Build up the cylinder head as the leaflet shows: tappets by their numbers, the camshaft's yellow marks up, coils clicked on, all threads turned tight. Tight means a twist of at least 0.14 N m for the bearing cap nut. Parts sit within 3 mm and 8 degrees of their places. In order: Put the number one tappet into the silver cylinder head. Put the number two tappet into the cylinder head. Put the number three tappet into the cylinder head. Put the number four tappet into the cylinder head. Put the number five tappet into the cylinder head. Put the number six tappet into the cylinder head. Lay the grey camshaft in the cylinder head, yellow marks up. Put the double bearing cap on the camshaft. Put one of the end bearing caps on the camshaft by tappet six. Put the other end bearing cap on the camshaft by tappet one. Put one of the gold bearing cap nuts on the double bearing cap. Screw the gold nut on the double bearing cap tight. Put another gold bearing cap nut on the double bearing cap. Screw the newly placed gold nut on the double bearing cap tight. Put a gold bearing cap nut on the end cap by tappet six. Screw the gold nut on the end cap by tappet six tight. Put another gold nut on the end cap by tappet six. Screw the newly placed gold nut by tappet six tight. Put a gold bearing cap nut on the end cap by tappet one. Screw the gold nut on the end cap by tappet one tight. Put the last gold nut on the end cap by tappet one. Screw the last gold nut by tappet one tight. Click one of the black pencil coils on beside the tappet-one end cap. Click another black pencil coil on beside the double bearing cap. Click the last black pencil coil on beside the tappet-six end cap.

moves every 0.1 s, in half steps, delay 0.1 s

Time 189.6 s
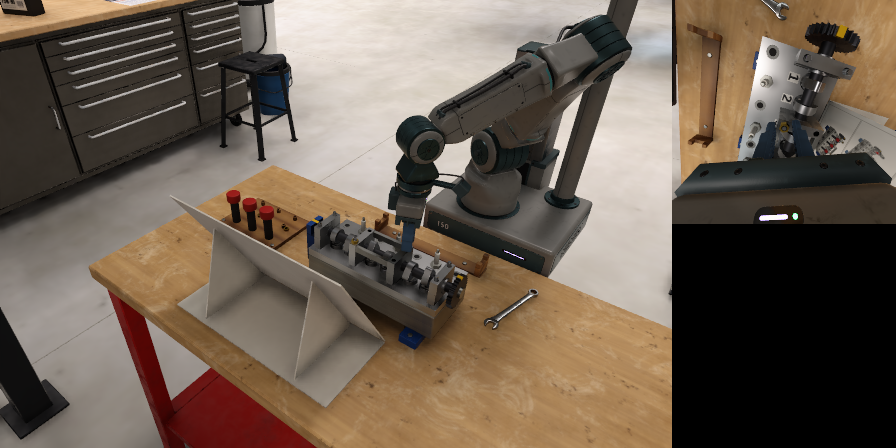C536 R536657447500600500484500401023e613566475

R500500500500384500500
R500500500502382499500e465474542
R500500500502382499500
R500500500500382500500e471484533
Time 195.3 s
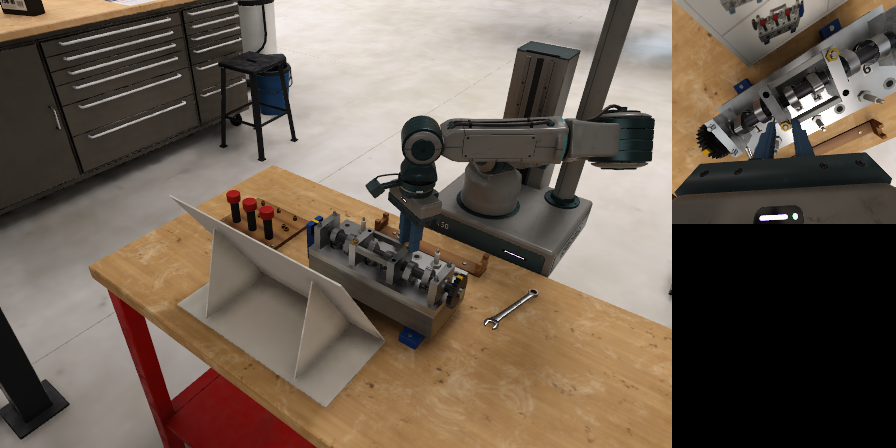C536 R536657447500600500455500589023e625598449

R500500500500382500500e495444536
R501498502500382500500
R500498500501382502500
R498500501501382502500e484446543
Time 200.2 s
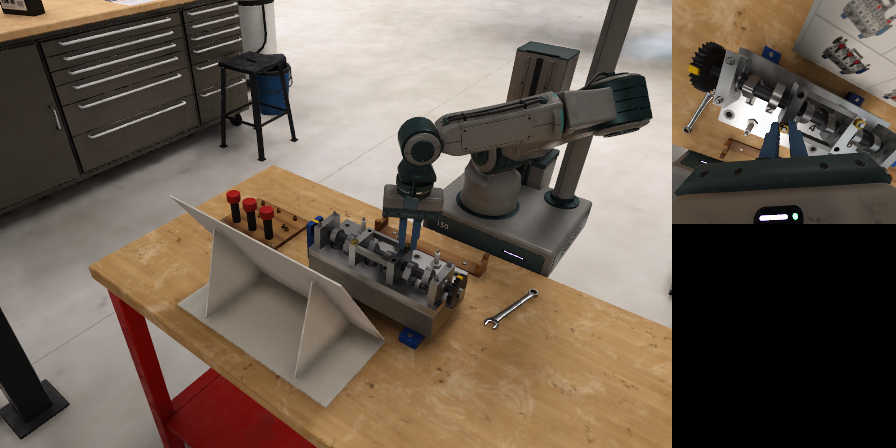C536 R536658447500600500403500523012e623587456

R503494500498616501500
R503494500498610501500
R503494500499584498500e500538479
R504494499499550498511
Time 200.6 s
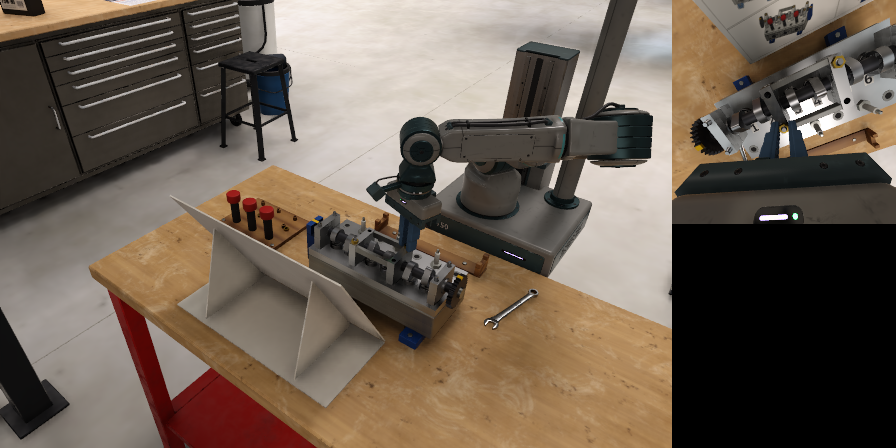C536 R535658447500600500455500589012e625599449

R504494499500522500500
hold
hold
hold
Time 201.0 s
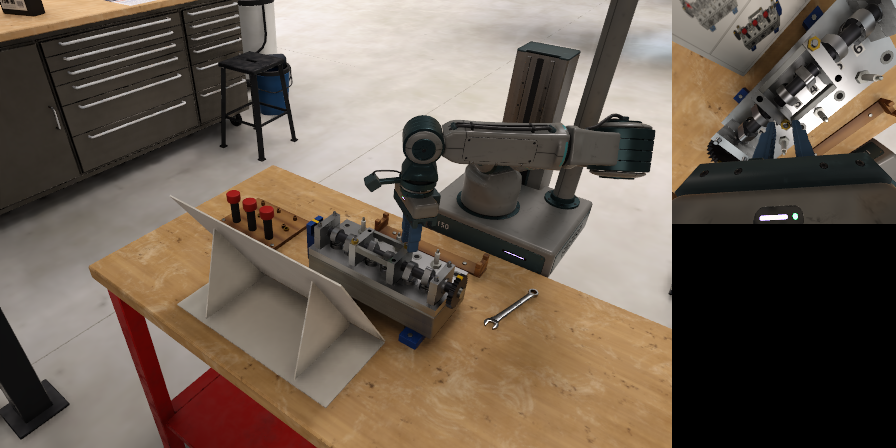C536 R536657447499600500476500597023e625603447

hold
R498500501
hold
R498500501500502500500
R498500501
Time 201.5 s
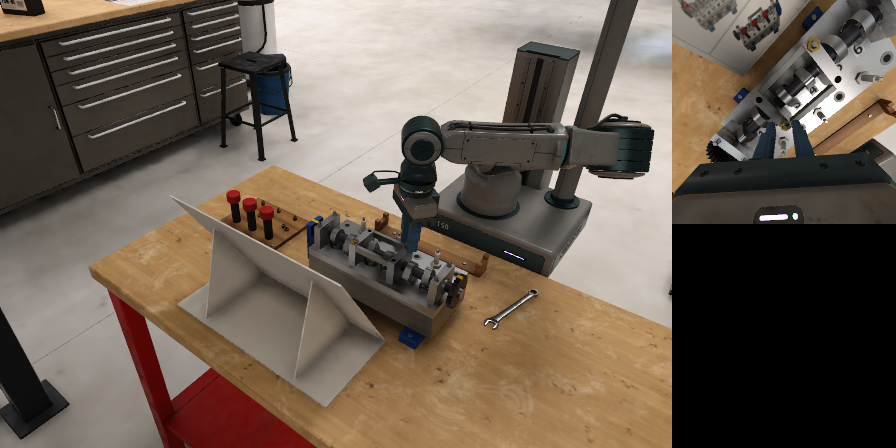C536 R536657447500600500476500597023e625602447

hold
hold
hold
R500498500500454500500
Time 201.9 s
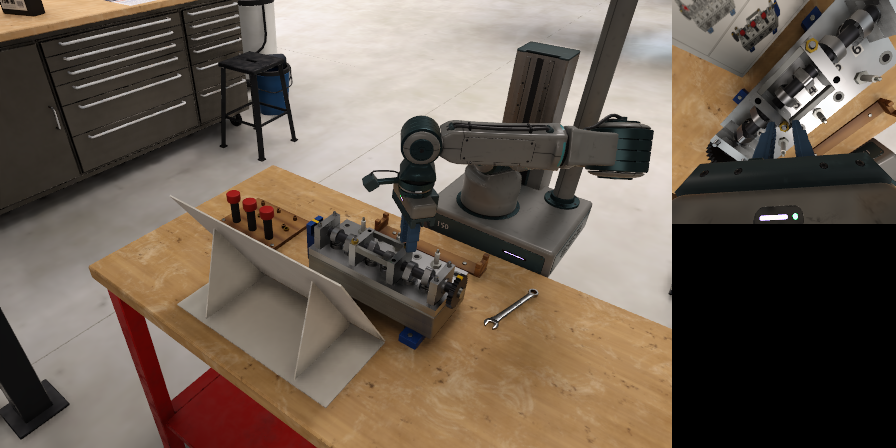C536 R536657447500600500477500597023e625602447

R498498501502408499500e500458521
R500498503502390499500
R500500500500386500500
R500500500500382500500e493444535
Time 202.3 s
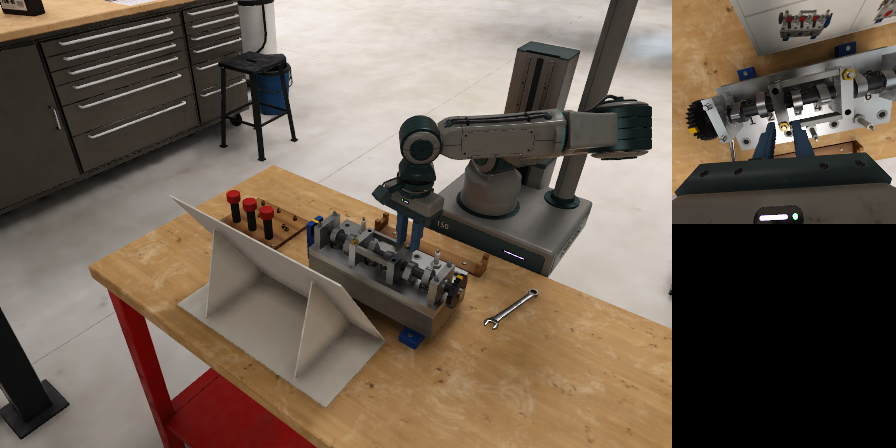C536 R536657447500600500422500563023e624595451

R498500501500382500500
R497500500500382500500
R498500501501382502500e486446544
R500500500501382502500
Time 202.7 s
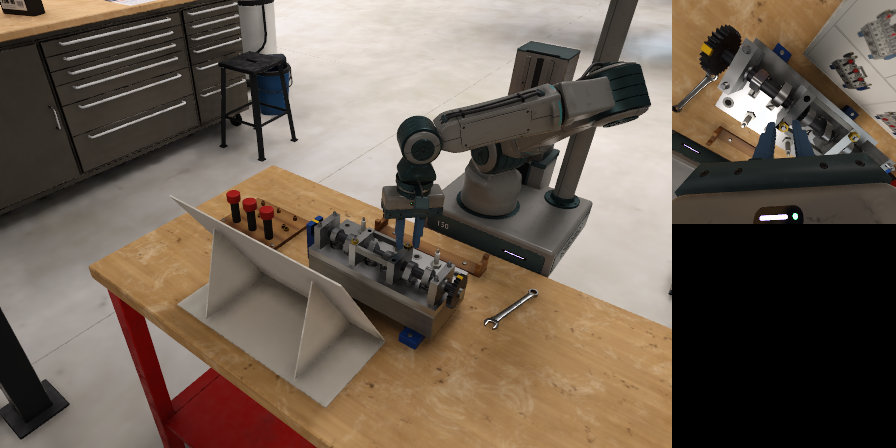C536 R535657447500600499402500479023e621582459

R502500499502382499500
R498498501502384499500e471450549
R498498501500384500500
R500500500500382500500e467456550
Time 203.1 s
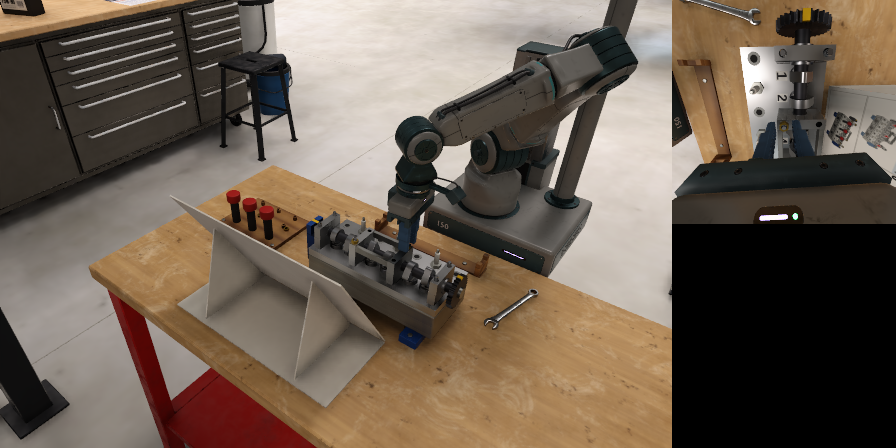C536 R535657447500600500445500416023e616571470

R498500501500382500500
R500502500500382500500e464466547
R500500500500384500500
R500500500500384500500
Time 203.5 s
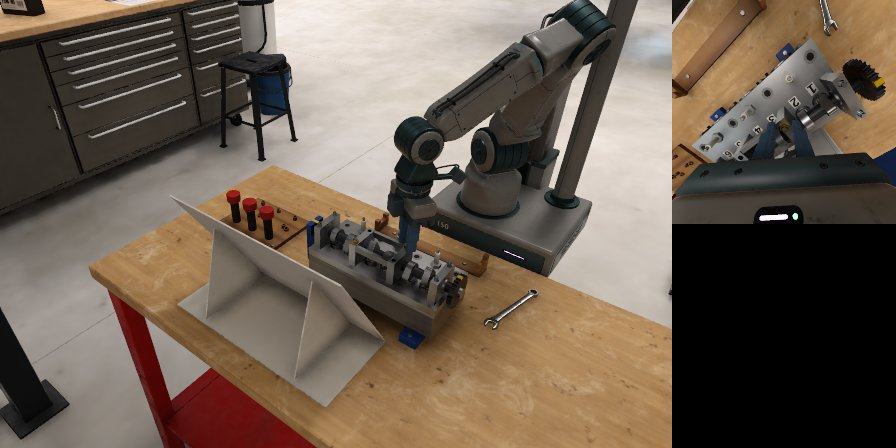C536 R536657447500600499541499409023e608562481

R498500501500382500500e468480536
R500500503501382502500
R502500499501382502500
R500500500502382499500e474490522
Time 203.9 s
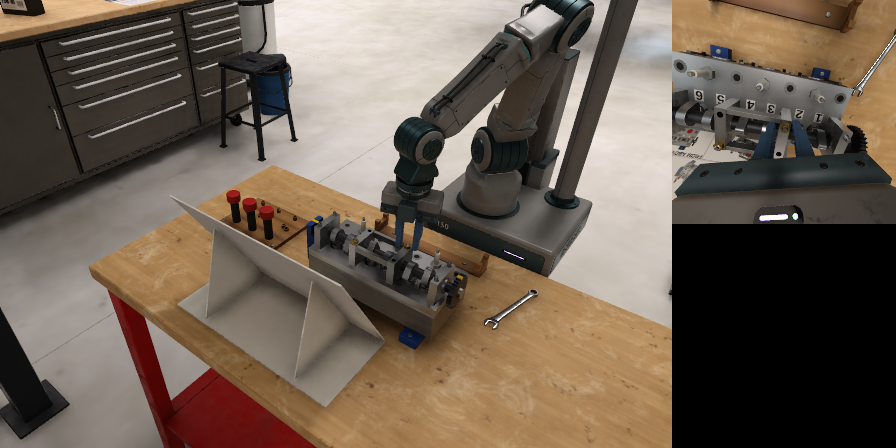C536 R535657447500600499593500464023e601557489

R498500501502384499500
R500500500500384500500
R500500500500390500477
R500500500500432500500
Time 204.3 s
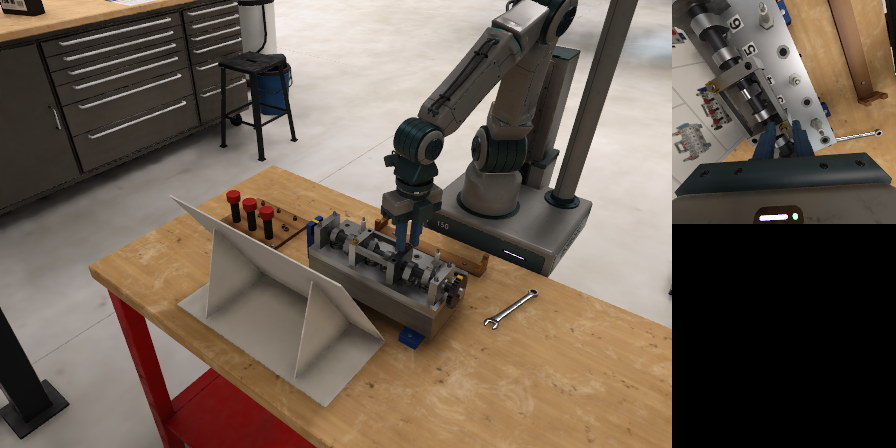C536 R535657447500600500581500558021e596555495

R502500499500476500500
hold
hold
hold
R500500500500540500500e512504489
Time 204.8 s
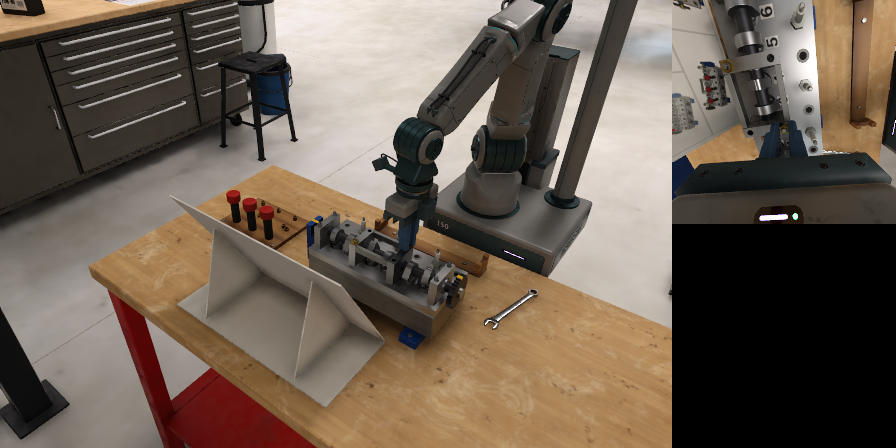C536 R535657447500600500568500574012e594554496

R500500500500580500500
R502500499500602500500
R500500500500612500500e521506479
R499500498498616501500
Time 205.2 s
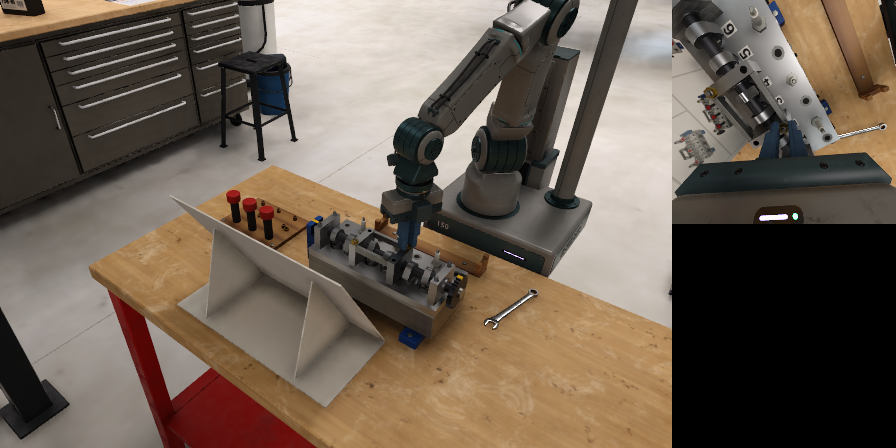C536 R536657447500600500594500533012e597555494

R499500498498618501500
R499500498498618501500e530516468
R499500498498618501500
R497498500500618500500
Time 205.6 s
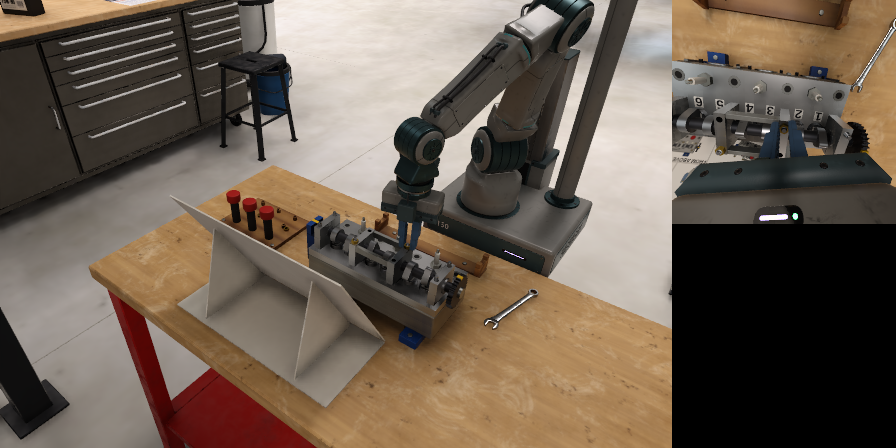C536 R536657447500600500591500458012e602558488

R497498500500618500500e537528454
R497498500500618503500
R497498500500620503500
R496498501498620501500e538542446
